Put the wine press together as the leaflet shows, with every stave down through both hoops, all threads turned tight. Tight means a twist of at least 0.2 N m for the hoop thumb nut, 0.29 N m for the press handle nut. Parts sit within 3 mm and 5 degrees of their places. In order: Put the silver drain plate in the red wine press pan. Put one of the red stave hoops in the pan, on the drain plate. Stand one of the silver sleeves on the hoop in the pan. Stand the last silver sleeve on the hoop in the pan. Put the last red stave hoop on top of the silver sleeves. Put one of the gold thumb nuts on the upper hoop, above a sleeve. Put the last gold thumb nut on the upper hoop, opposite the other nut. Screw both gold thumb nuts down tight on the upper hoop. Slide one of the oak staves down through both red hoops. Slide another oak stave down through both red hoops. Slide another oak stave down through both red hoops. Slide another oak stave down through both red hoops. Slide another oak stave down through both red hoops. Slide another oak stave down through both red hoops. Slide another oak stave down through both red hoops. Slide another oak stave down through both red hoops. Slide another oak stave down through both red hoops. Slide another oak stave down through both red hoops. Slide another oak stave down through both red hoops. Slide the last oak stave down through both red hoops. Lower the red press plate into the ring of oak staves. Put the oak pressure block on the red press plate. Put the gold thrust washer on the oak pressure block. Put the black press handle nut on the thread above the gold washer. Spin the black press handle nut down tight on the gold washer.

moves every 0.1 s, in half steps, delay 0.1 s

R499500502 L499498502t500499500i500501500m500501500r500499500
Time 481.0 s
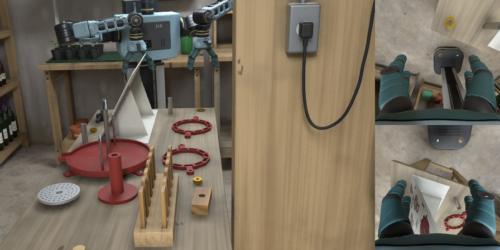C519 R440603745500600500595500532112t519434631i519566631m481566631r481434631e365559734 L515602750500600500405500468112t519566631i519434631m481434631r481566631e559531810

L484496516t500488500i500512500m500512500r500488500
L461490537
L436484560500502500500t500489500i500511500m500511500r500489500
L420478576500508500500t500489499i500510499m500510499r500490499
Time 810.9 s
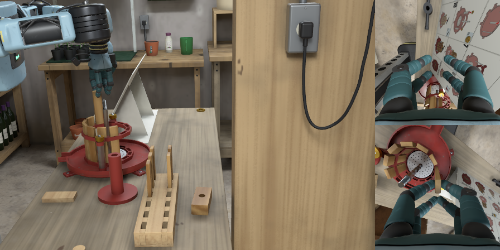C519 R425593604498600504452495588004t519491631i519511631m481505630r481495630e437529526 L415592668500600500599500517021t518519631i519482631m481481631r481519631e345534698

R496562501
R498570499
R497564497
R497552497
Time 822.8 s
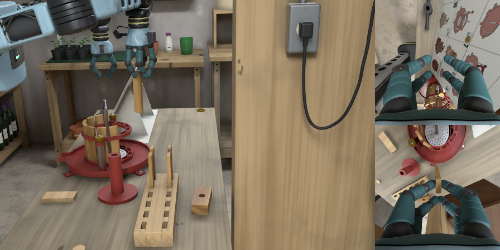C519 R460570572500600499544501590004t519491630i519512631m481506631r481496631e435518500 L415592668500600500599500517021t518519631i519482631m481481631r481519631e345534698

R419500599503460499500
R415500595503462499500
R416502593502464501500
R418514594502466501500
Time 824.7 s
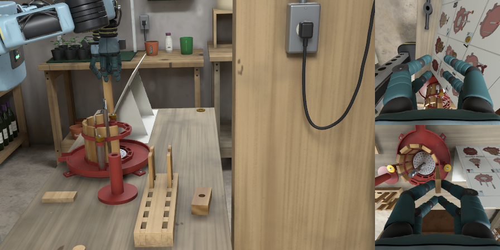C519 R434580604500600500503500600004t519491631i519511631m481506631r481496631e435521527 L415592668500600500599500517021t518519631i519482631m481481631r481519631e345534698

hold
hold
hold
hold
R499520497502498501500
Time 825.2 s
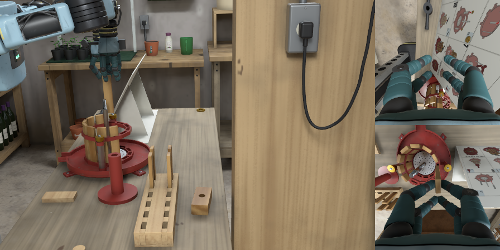C519 R434580603500600500503500600004t519491631i519511631m481506631r481496631e435521526 L415592668500600500599500517021t518519631i519482631m481481631r481519631e345534698

R499538497504498501500
R499546496
R499540496
R499532496
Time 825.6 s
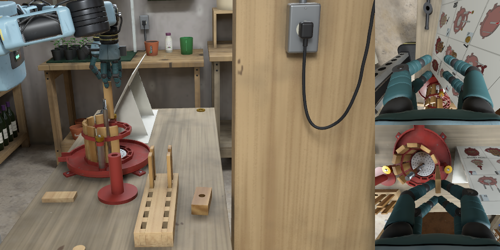C519 R435587603500600502502498600004t519491631i519511631m481506631r481496631e436525526 L415592668500600500599500517021t518519631i519482631m481481631r481519631e345534698

R497526497
R496520499
R496518499
R499512497
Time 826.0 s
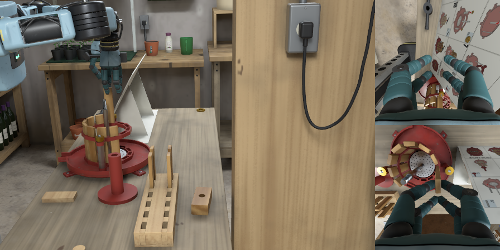C519 R434591603500600502502498600004t519491631i519511631m481506631r481496631e437527526 L415592668500600500599500517021t518519631i519482631m481481631r481519631e345534698

R499506497
hold
hold
R499522497
R499544497e501516504
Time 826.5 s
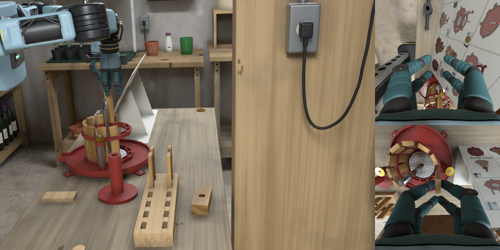C519 R434592603500600502502498600004t519491631i519511631m481506631r481496631e437528526 L415592668500600500599500517021t518519631i519482631m481481631r481519631e345534698

R499566497e500528511
R499570497e500530513
R499566497
R499554497
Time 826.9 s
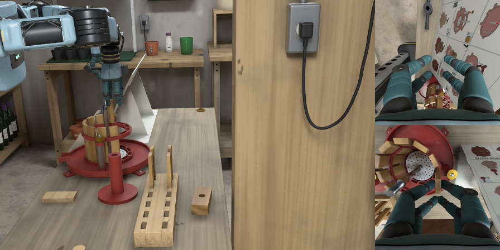C519 R435604603499600501502499600004t519491631i519511631m481506631r481496631e437533528 L415592668500600500599500517021t518519631i519482631m481481631r481519631e345534698

R499534497
hold
hold
hold
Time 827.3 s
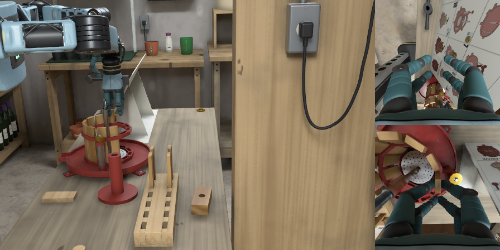C519 R435610603499600502502498600004t519491631i519511631m481506631r481496631e437536528 L415592668500600500599500517021t518519631i519482631m481481631r481519631e345534698

R496506499
R496514499
R496522499
R498522499
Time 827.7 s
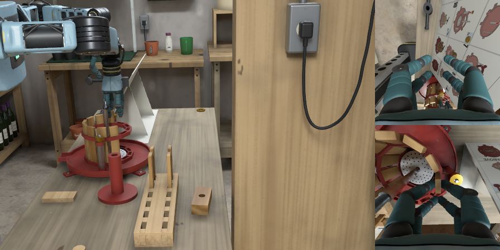C519 R434612604500600502502498600004t519491631i519511631m481506631r481496631e437537528 L415592668500600500599500517021t518519631i519482631m481481631r481519631e345534698

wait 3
R499502497t500509496i500484492m500484492r500516491
Rt500503499i500494498m500494498r500506498
Rt500499500i500501500m500501500r500499500
Rt500497500i500503500m500503500r500497500
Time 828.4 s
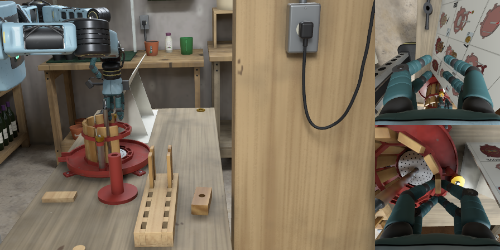C519 R434614604499600502502498600006t519490631i519512631m481507631r481495632e436538529 L415592668500600500599500517021t518519631i519482631m481481631r481519631e345534698

Rt500495500i500505500m500505500r500495500
Rt500492500i500508500m500509500r500489500
Rt500494500i500506500m500508500r500490500
Rt500497500i500501500
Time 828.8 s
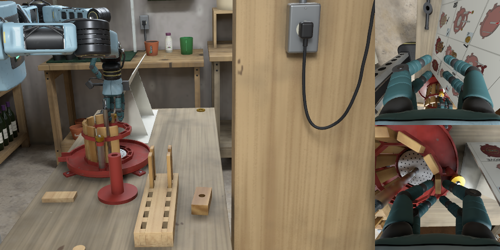C519 R434614604499600502502498600019t519483631i519518631m481514631r481486632e436538529 L415592668500600500599500517021t518519631i519482631m481481631r481519631e345534698

R499494497
R499480497t500501500
R503462497500502500500t500499500m500501499r500499499
R525452490500510500500t500499500
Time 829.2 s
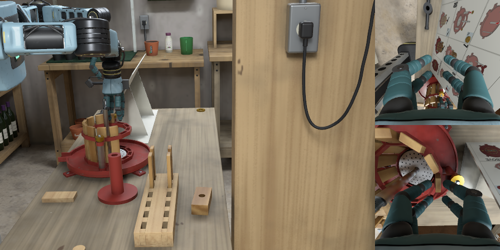C519 R435611604500600502502498600019t519483631i519517631m481517631r481483631e437537528 L415592668500600500599500517021t518519631i519482631m481481631r481519631e345534698

R553450481500520500500t500499500i500501500m500501500r500499500
R587460471500530500500e504482476
R605470467500536500500e503484480
R614478464500540500500
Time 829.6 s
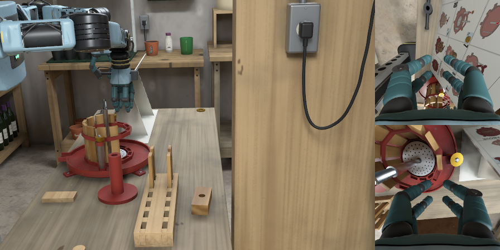C519 R448603600499600502518498598020t519482631i519518631m481518631r481482631e437533524 L415592668500600500599500517021t518519631i519482631m481481631r481519631e345534698

R616482465500542500500
R614482464499542497500
R609484462499542497500
R598484450499544497500
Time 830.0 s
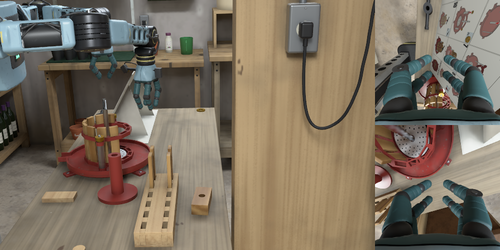C519 R469600594500600501542499591021t519482631i519518631m481518631r481482631e437534524 L415592668500600500599500517021t518519631i519482631m481481631r481519631e345534698

R584484436501544498500
R558484419501544498500e505486457
R533482408501544498500
R506482400498544499500
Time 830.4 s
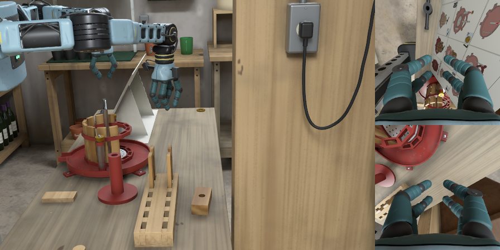C519 R481598581500600502565498576021t519482631i519518631m481518631r481482631e438532516 L415592668500600500599500517021t518519631i519482631m481481631r481519631e345535698

R487484400498544499500
R475486398497542501500
R470488398499542502500
R470488394499544502500
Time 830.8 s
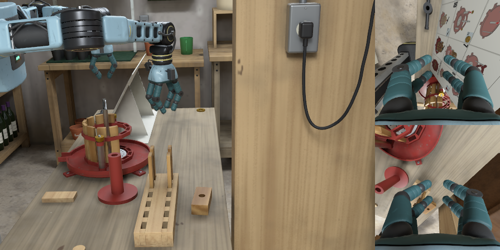C519 R478595563501600501583498556021t519482631i519518631m481518631r481482631e436529498 L415592668500600500599500517021t518519631i519482631m481481631r481519631e345535698

R470490392499544502500e468488404
R477496386499544502500e462490408
R486504383499544502500
R502518380499542502500
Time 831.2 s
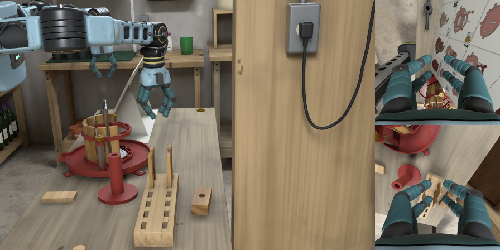C519 R474594543501600501595498531021t519482631i519518631m481518631r481482631e429528481 L415592668500600500599500517021t518519631i519482631m481481631r481519631e345535698

R516528383499540502500
R531542388497540503500
R540550398497538501500
R537556420497528501500e493520489
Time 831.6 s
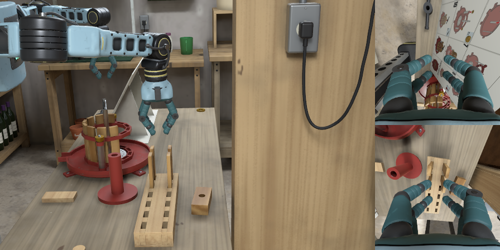C519 R479601523500600501600500506021t519482631i519518631m481518631r481482631e424531472 L415592668500600500599500517021t518519631i519482631m481481631r481519631e345535698

R526554445498520499500e499516497
R514538471e503510503
Re501504503
hold
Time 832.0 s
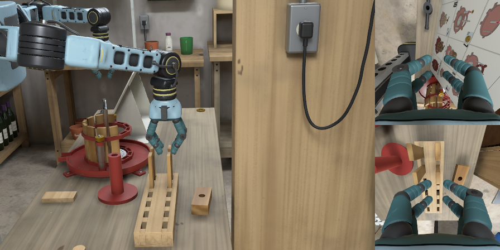C519 R483608516500600500600500497021t519482631i519518631m481518631r481482631e423534471 L415592668500600500599500517021t518519631i519482631m481481631r481519631e345534698

hold
hold
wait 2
R497500501
R497500503
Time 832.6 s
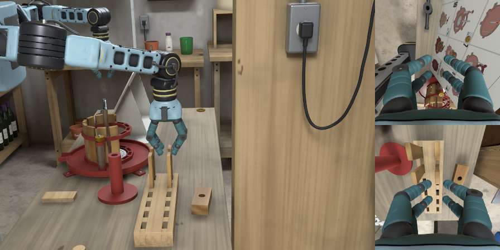C519 R483608516500600500600500497021t519482631i519518631m481518631r481482631e423533471 L415592668500600500599500517021t518519631i519482631m481481631r481519631e345535698

hold
hold
hold
R497516501
R499532502
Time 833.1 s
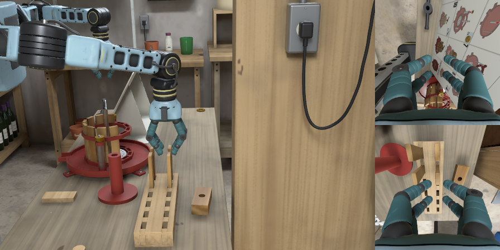C519 R483609517500600500600500497021t519482631i519518631m481518631r481482631e424534471 L415592668500600500599500517021t518519631i519482631m481481631r481519631e345535698

R499544502
R500540500
R498526499
hold
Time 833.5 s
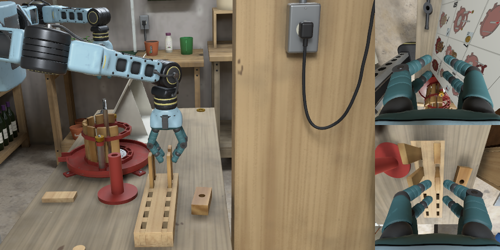C519 R483616517500600500600500497021t519482631i519518631m481518631r481482631e425536473 L415592668500600500599500517021t518519631i519482631m481481631r481519631e345535698

hold
Rt500504500i500496500m500495500r500506500
R498500499
Rt500504500i500496500m500495500r500506500
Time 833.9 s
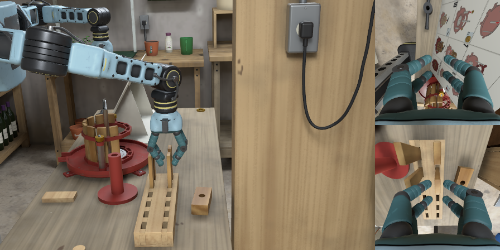C519 R483616517500600500600500497018t519483631i519517631m481516631r481484631e425537473 L415592668500600500599500517021t518519631i519482631m481481631r481519631e345535698

Rt500505500i500496500m500495500r500506500
Ri500496500m500495500r500506500
Rt500505500i500496500m500495500r500506500
Rt500505500i500496500m500495500r500506500
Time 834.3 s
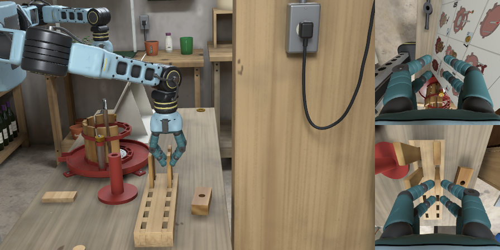C519 R483617517500600500600500498008t519488631i519513631m481511631r481491631e425537473 L415592668500600500599500517021t518519631i519482631m481481631r481519631e345535698

Rt500499500i500501500m500495500
Rt500503499i500495498m500496498r500504498
Rt500507496i500487494m500489494r500511493
Rt500513494i500480491m500482490r500519489
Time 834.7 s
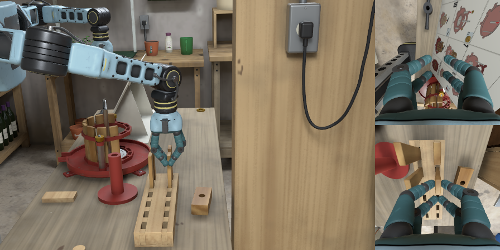C519 R483617517500600500600500497007t519489631i519513631m481507631r481494632e425537473 L415592668500600500599500517021t518519631i519482631m481481631r481519631e345535698

Rt500514493i500479490m500481489r500520488
Rt500513494r500519489
hold
hold
R498480499
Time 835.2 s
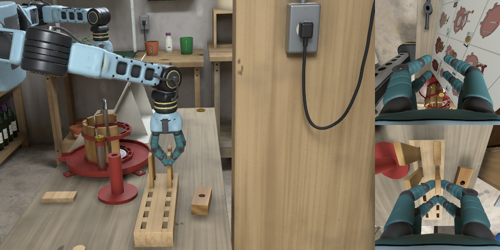C519 R483617517500600500600500497004t519491630i519511631m481506630r481496630e425537473 L415592668500600500599500517021t518519631i519482631m481481631r481519631e345535698

R498460499
R498432499500496500500
R498412499500492500500
R501390498500486500500e492460493
